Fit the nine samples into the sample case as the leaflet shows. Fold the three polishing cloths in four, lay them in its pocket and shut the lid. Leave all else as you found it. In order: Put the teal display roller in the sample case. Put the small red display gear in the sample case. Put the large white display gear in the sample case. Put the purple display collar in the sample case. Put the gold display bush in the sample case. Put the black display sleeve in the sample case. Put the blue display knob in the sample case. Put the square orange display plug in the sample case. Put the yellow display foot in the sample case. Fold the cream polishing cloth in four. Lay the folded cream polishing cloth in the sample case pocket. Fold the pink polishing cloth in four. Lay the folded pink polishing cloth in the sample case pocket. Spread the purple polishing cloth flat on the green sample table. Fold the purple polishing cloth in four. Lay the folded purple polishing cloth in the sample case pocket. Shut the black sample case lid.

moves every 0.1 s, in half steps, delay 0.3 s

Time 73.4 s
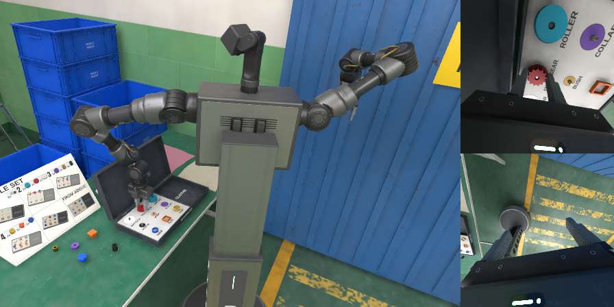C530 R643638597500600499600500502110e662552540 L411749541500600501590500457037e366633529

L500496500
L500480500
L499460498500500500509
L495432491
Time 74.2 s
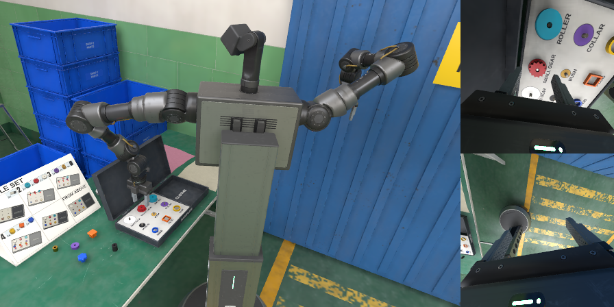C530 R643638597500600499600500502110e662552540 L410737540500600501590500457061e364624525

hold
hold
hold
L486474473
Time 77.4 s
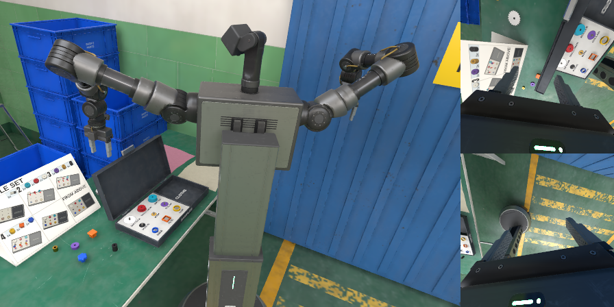C530 R643638597500600499600500502110e662552540 L368680551500600499594500466073e370569505

L469506583501494502500e476574547
L464526567501494502500
L457548549500494500500
L452558539501494502500
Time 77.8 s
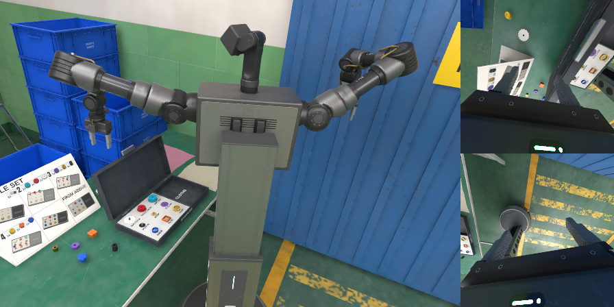C530 R643638597500600500600500502110e662552540 L361680569500600500595500470073e365581515

L451558534501494502500
L452558533501494502500e497636525
L462560530498494501500e506620533
L479570522e507572535
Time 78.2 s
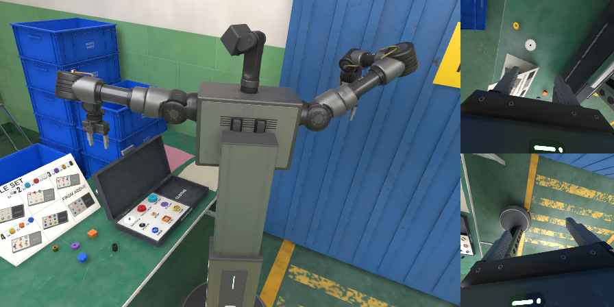C530 R642638597500600499600500502110e662552540 L352690578501600500597500474073e362601522

L492582509500500503500
L497588500
L498588497
L498588497
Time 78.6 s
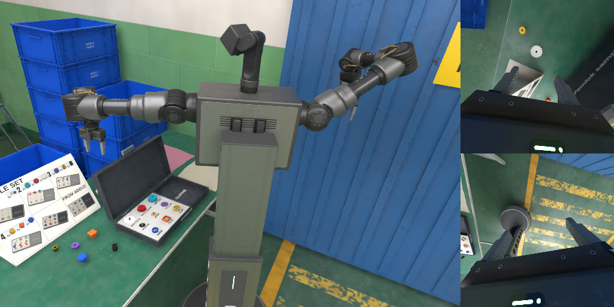C530 R642638597500600499600500502110e662552540 L347705582501600499597499477073e363618527

L498588497
L496588498
L497588500
L499588498
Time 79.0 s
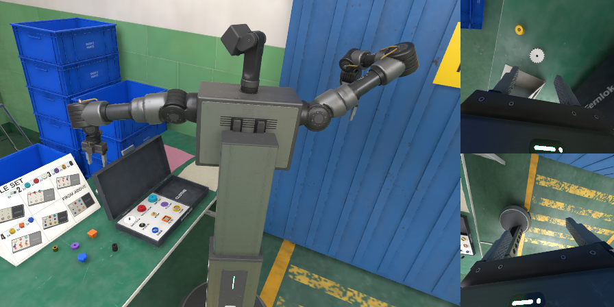C530 R643638597500600499600500502110e662552540 L347723581501600500597499477073e365628530

L499580498
L499550498
hold
L499500498
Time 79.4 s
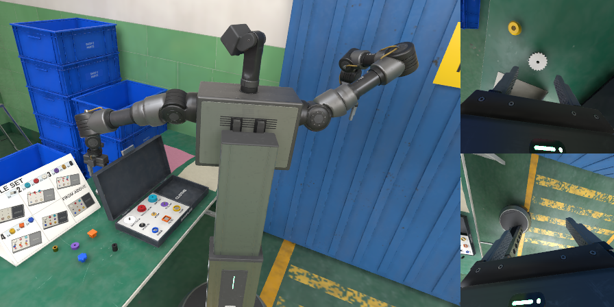C530 R643638597500600499600500502110e662552540 L347740581501600500597499477073e370640534

hold
L500500500500500500497
L501514502
L503536500500500500496
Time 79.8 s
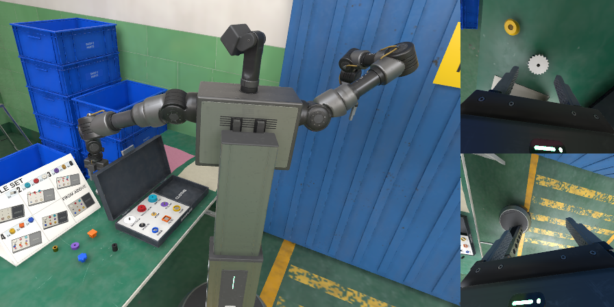C530 R643638597500600499600500502110e662552540 L346743580500600500597500477073e370641534

L503554500
L503558500
L503552500
L502546499
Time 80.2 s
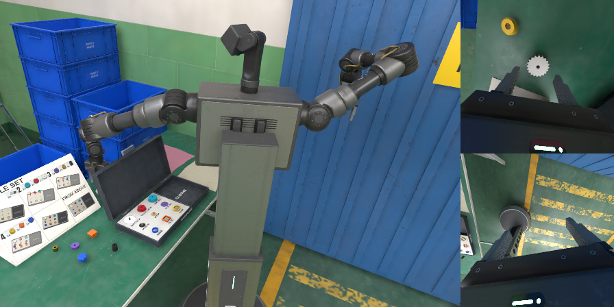C530 R643638597500600499600500502110e662552540 L347749580500600500597500477069e373646537

L500530500
L500514500
hold
L498500501500500500460
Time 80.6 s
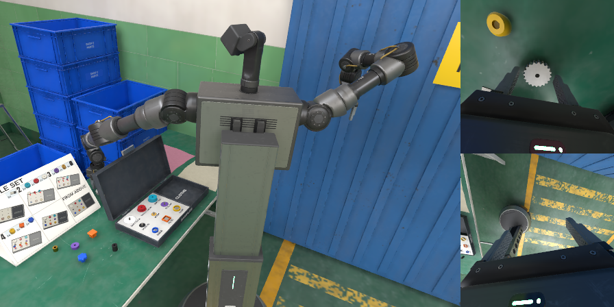C530 R643638597500600499600500502110e662552540 L347758580500600500597500477069e378652542

L500500500500500500460
L500500500500500500460
hold
L500498500500500500460
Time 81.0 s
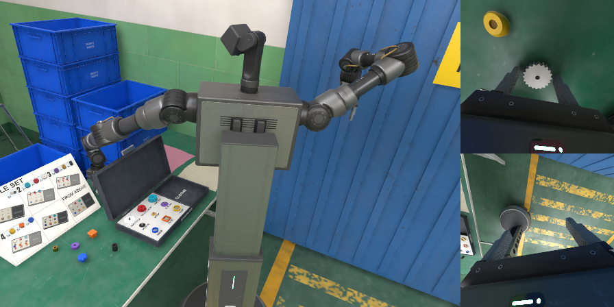C530 R643638597500600499600500502110e662552540 L347758581500600500597500477068e378652543

L500498500500500500490
L500498500500500500490
L500500500500500500490
hold
hold
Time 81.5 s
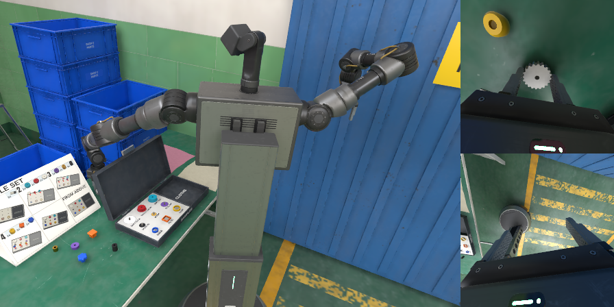C530 R643638597500600499600500502110e662552540 L347758581500600500597500477054e378652543

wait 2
L500456500
L501412502e458448447
L500386500
L504386499
L503386500
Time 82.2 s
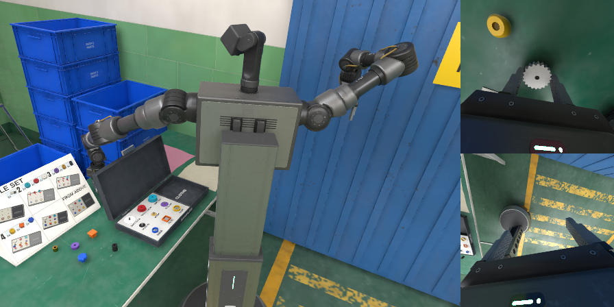C530 R642638597500600499600500502110e662552540 L347750581500600500597500477054e374647537

L501388502
L502388503
L501386502
L503386500
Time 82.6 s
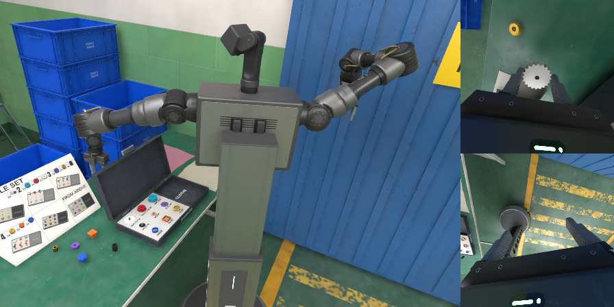C530 R643638597500600499600500502110e662552540 L347728581500600500597500477054e366633530

L506390498
L517400486500502500500
L533416474500504500500
L544424465
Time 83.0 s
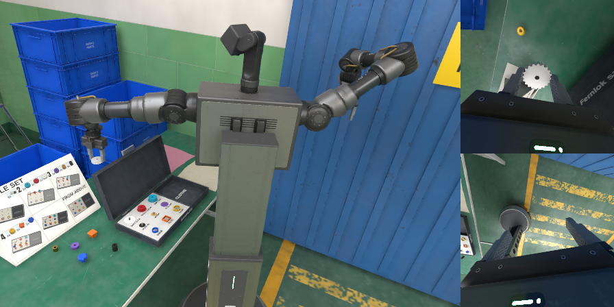C530 R643638597500600499600500502110e662552540 L348705582500600500597500477054e363618526

L547424463499504498500
L546424461499506498500
L543428458500506497500
L538454442500504497500
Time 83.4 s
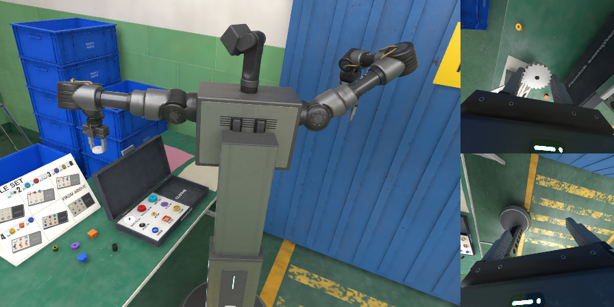C530 R642638597500600499600500502110e662552540 L355689576499600500597501474054e362598520

L534482421499504498500
L533498407499504498500
L532500405
L532500405502504499500
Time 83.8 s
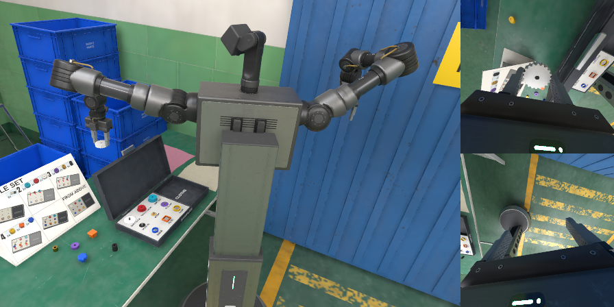C530 R643638597500600499600500502110e662552540 L363680564499600500596501471054e365580511

L532500408
L532498408500504500500
L533500410499504498500
L535512416499506498500
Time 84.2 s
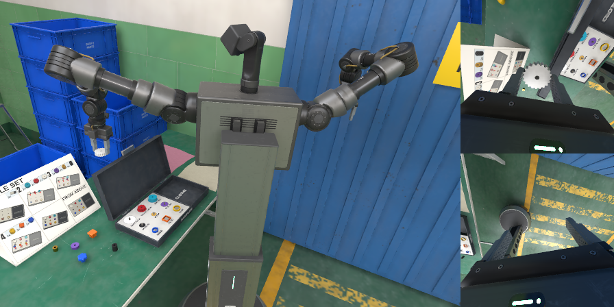C530 R642638597500600499600500502110e662552540 L369680546499600500595501468054e371568500

L539526420499508498500
L541532426500510500500e510506458
L541532426500510500500
L541532426500510500500
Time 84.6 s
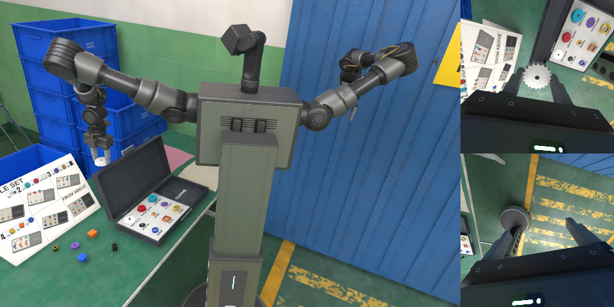C530 R643638597500600499600500502110e662552540 L377682528500600500593500465053e375563491

L542534431500510500500
L543550458
L542568492
L543582512
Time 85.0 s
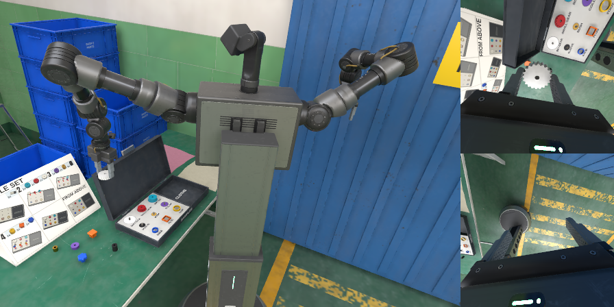C530 R643638597500600499600500502110e662552540 L385689514500600500591500458053e377566482

L539584517
L540582514
L538580513
L531582513
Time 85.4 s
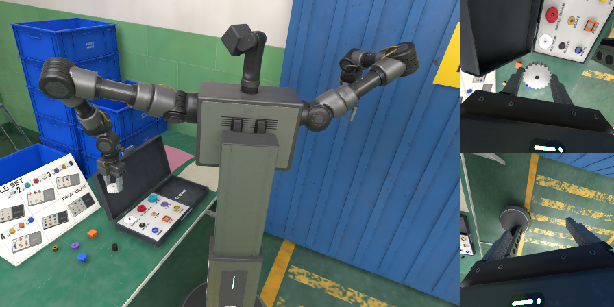C530 R643638597500600499600500502110e662552540 L393704514500600500590500457053e369582489

L519584518
L511586520
L507586522
L508586519
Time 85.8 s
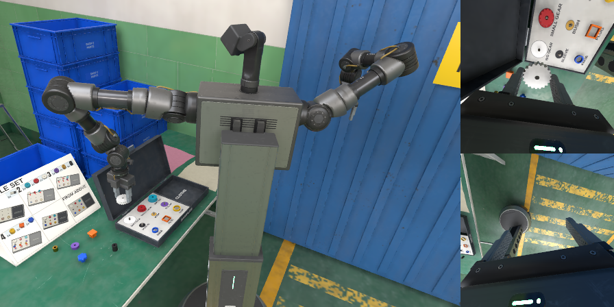C530 R643638597499600500600501502110e662552540 L400721517500600500590500457053e363600503

L509582518
L507566509e508564545
L504546505e507544525
L502522499e503520508
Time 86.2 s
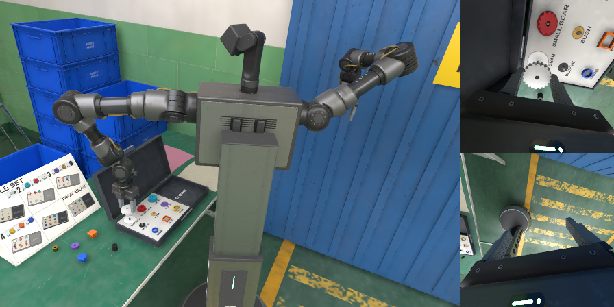C530 R642638597500600499600500502110e662552540 L401739521500600500590500457053e362617518

hold
L500500500
hold
hold
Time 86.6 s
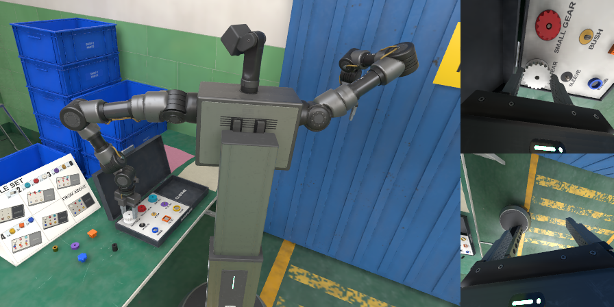C530 R643638597500600499600500502110e662552540 L402745521500600500590500457053e363623522

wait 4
L500502500
L498504501
L499508498
L499508498
L500508500
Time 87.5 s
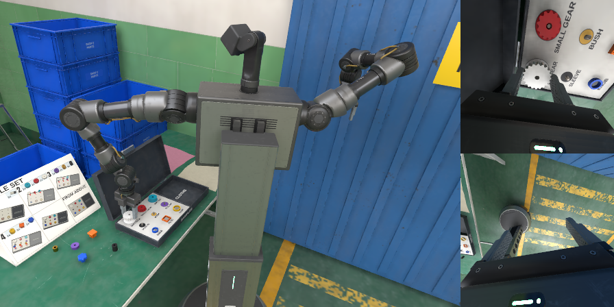C530 R643638597500600499600500502110e662552540 L402745521500600500590500457053e363623522

L500506500
L500506500
L500508500
L500508500
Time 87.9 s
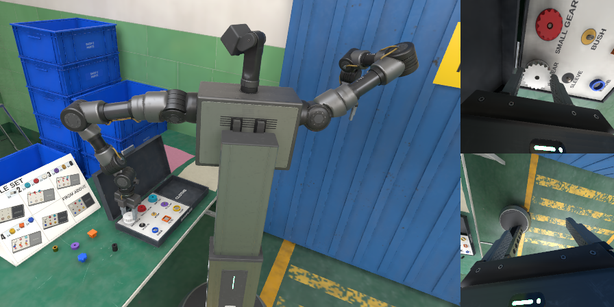C530 R643638597500600499600500502110e662552540 L402747521500600500590500457053e364624523

L500508500
L500506500
L500506500
L500506500
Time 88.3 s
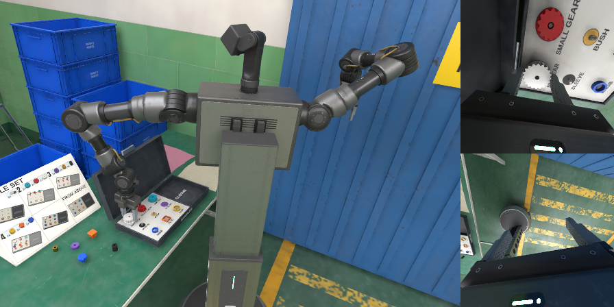C530 R643638597500600499600500502110e662552540 L401749521500600500590500457053e364626523

L500508500
hold
hold
hold
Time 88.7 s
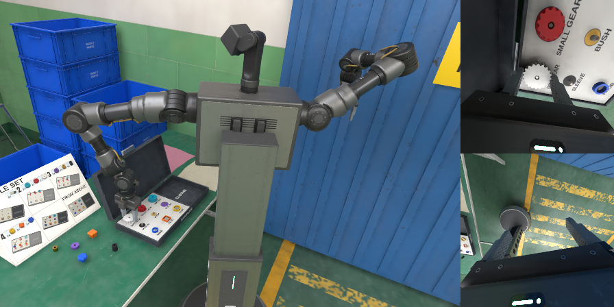C530 R643638597500600499600500502110e662552540 L402749521500600500590500457053e364626524

L500504500
L500500500499500498510
L500498500499500498508
hold
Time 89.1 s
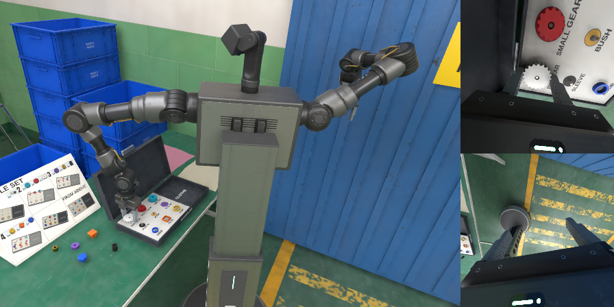C530 R643638597500600499600501502110e662552540 L402749521499600500590501457053e364626524

hold
L500498500
L500486500
L500470500
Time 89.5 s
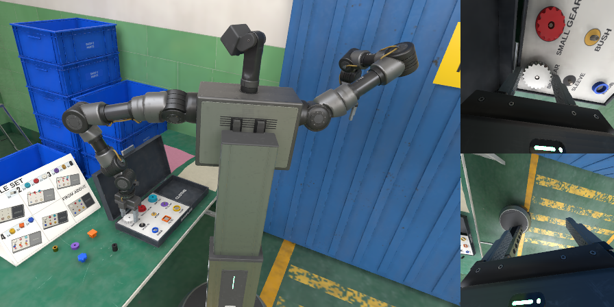C530 R642638597500600499600500502110e662552540 L402749521500600500590500457061e364626524

L500454500
L499448498
L500464500
hold
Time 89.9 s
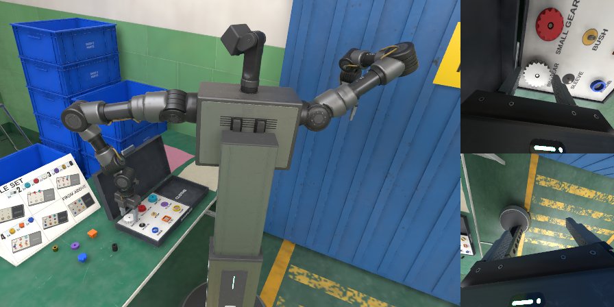C530 R643638597500600499600500502110e662552540 L402745522500600500590500457061e363621521

hold
L500500500
hold
L491498482500500500497
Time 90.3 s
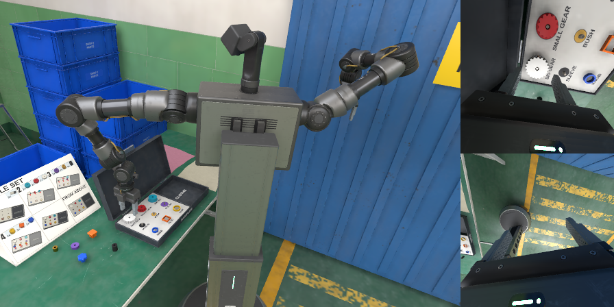C530 R643638597500600499600500502110e662552540 L402739521500600500590500457061e362617518

L477496452501498502497
L464494429501494502500
L459494420500494500500
L459494420502494499497
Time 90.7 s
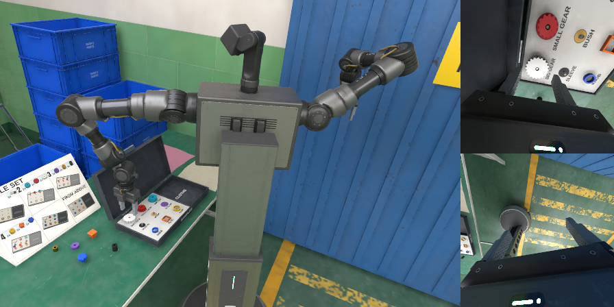C530 R643638597500600499600500502110e662552540 L400739519500600500590500457059e362616517

L459492420502494499500
L454496427500492500500
L447502437500492500500
L444506445500490500500
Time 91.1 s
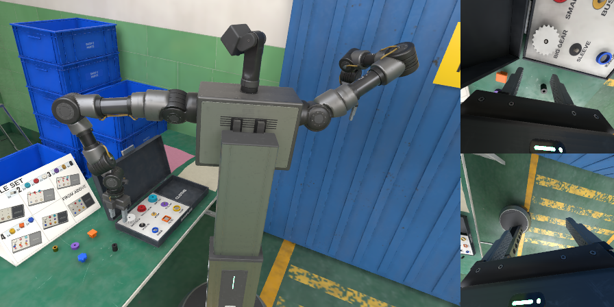C530 R643638597500600499600500502110e662552540 L393738504500600500592500461055e362612513

L442508449500490500500
L440508451500490500497
L440508451500490500500
L433512461500490503500
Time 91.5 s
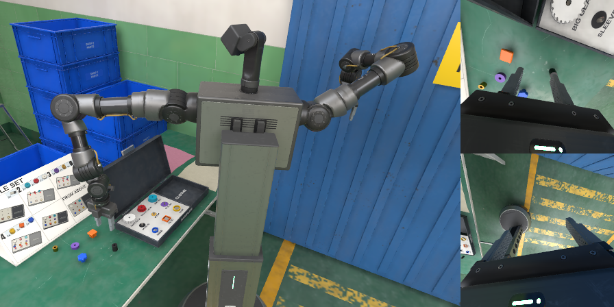C530 R643638597500600499600500502110e662552540 L382738491500600500594500467055e362613512

L425522486500490503500e503518498
L420528505500490500500
L413530510500490500500
L432526514500492500497
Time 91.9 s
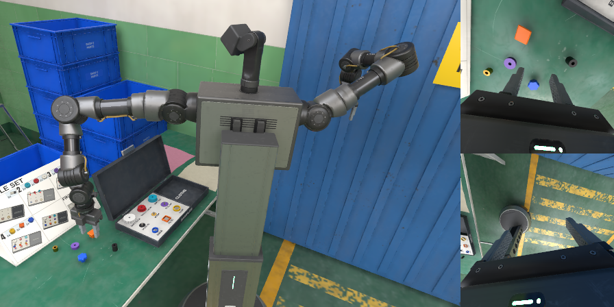C530 R643638597500600499600500502110e662552540 L369741483500600500597500474052e362616512

L464512506498496501497
L490502500498500501497
L502498499501500502500
hold
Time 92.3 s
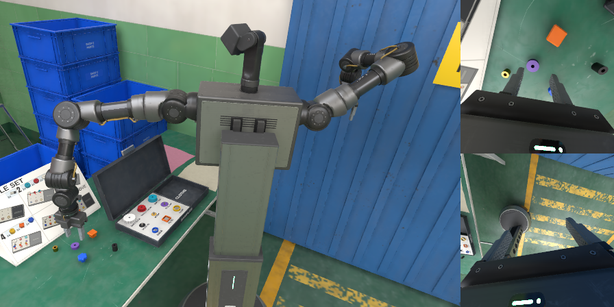C530 R642638597500600499600500502110e662552540 L354746485500600500598500480052e363620512

hold
hold
hold
hold
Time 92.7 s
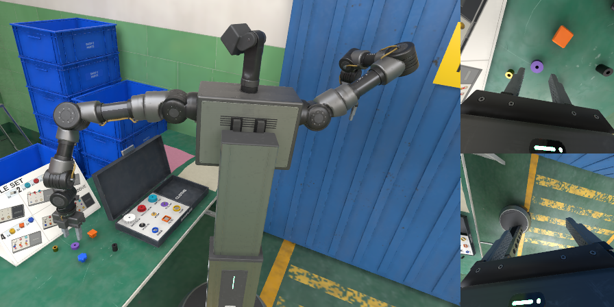C530 R643638597500600499600500502110e662551540 L354746485500600500598500480049e363621512

L498532501500500500497
L498562501
L498568501499500498500
L497550500
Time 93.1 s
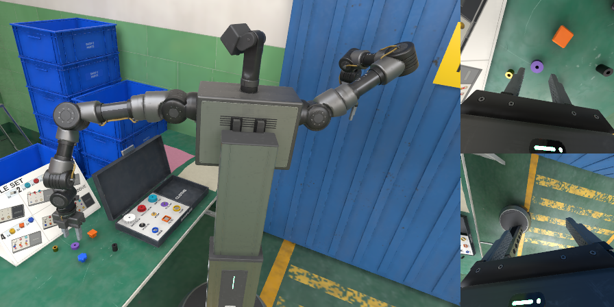C530 R642638597500600499600500502110e662551540 L354746485500600500598500480049e363622512

L497526500
hold
hold
L501498502500500500460
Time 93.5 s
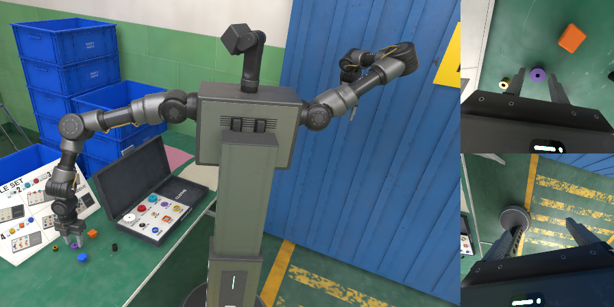C530 R642638597500600499600500502110e662551540 L353758485501600500598499480046e366633512

L501500502500500500460
L500500500500500500460
L500500500500500500460
L500500500500500500469
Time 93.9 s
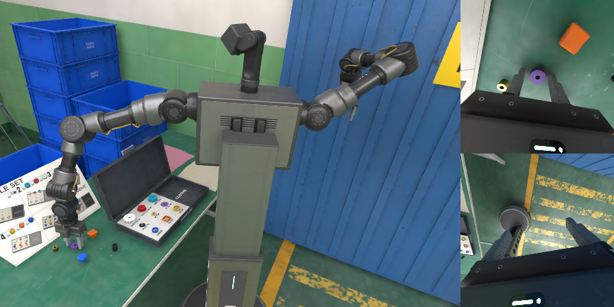C530 R643638597500600499600500502110e662551540 L354758485501600500598499480046e366633512

L500500500
hold
hold
hold
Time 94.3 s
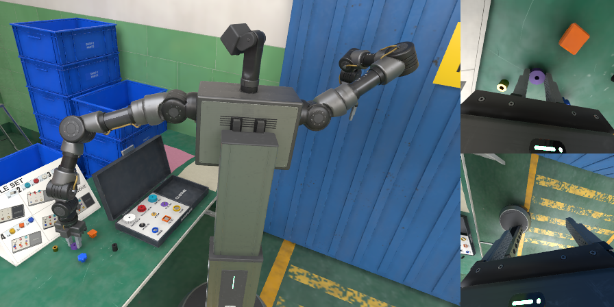C530 R642638597500600499600500502110e662551540 L354758485501600500598499480030e366633512

L517474496
L536446494
L547430491
L552434492500500500500
